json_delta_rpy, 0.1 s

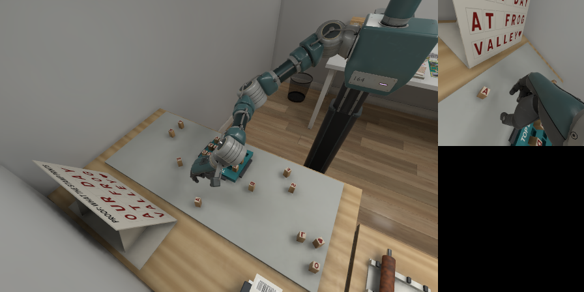R 639 -376 918, -1 2 -100, 24 -97 -2, 28, tips 15 17 124, 15 77 126, 6 43 74, -10 40 66, -22 39 59. Base. Camera 946 -90 1572, -56 -38 -74, -52 85 -4

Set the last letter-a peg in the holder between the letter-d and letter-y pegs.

{"arm": {"position": {"x": 15.3, "y": -0.2, "z": -3.6}, "rotation": {"roll": 0.1, "pitch": 0.2, "yaw": 1.2}}}
